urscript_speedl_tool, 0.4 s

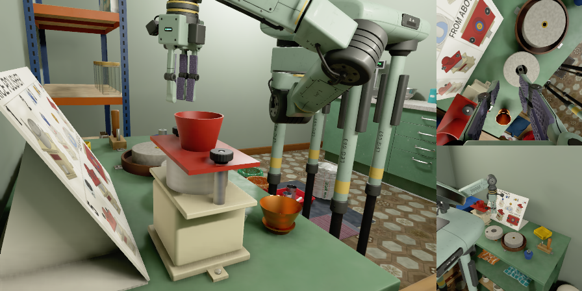R -80 58 631, -4 100 3, 49 0 87, 38. Base. Camera 1135, 1 26 97, 100 -5 0

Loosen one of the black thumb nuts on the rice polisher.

speedl(in_tool([-0.140, -0.169, -0.042, -0.02, -0.07, 0.62]), a=5)
rq_move(173)
set_base([0.000, 0.000, 0.000])
